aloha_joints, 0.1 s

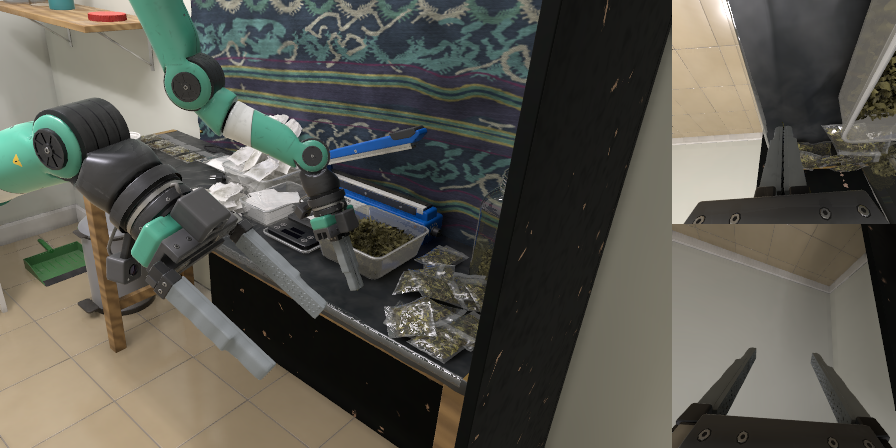R joints 0 13 100 0 -55 0, 535 -200 301, 84 0 -54, 0 100 0, 80. L joints 19 15 54 22 -47 -46, 409 271 44, 46 -13 -88, 26 97 -1, 0. Torso joints 495. Base. Camera 721 -524 588, -37 82 -45, 90 43 4
[0.330, 0.257, 0.937, 0.377, -0.812, -0.797, 0.01, 0.000, 0.225, 1.738, 0.000, -0.960, 0.000, 1.00, 0.495, 0.000, 0.000, 0.000]

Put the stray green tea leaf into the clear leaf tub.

[0.331, 0.253, 0.945, 0.378, -0.818, -0.796, 0.00, 0.000, 0.225, 1.738, 0.000, -0.960, 0.000, 1.00, 0.495, 0.000, 0.000, 0.000]
